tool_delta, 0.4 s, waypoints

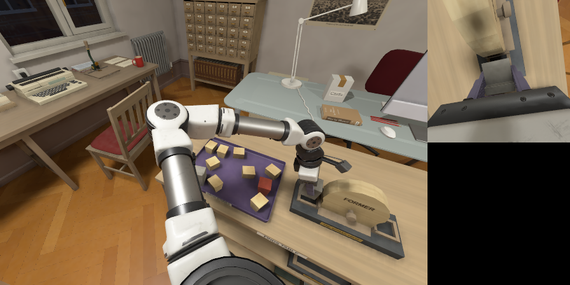R 333 506 330, 37 92 -9, -47 10 -88, 50. Base. Camera 618, 0 68 73, 100 0 0

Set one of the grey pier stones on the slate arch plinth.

R502497506501500501489 B500500500
